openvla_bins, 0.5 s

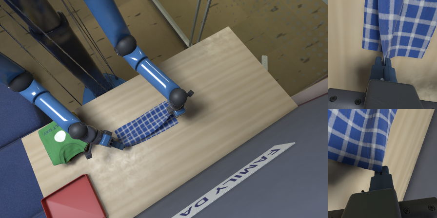R -215 189 910, 67 43 60, 68 -4 -73, 2. L 60 17 967, 1 29 96, -48 -84 26, 5. Base. Camera 993, 0 -29 -96

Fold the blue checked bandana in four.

133 143 141 132 126 134 2 134 142 141 137 124 129 4 128 128 128
